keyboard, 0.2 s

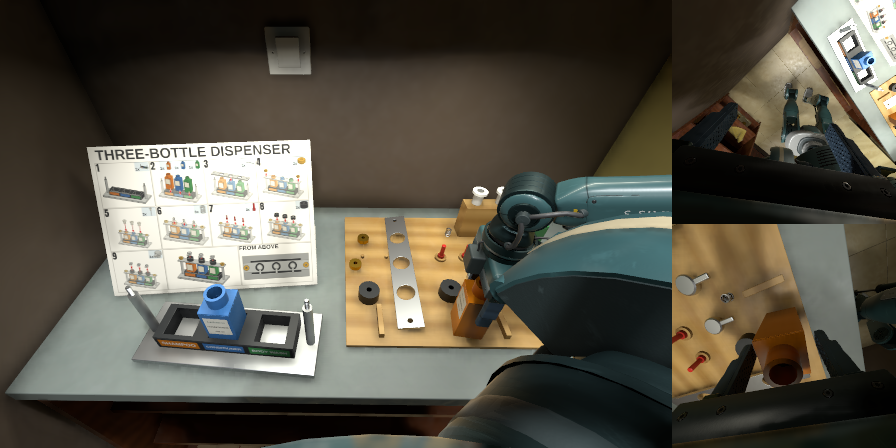R 245 451 319, 0 100 0, -15 0 -99, 74. L -381 5 17, 0 100 0, 82 0 58, 110. Base. Head -35 41. Camera 547, 0 66 75, 100 0 0

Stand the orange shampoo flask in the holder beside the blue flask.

R> f8
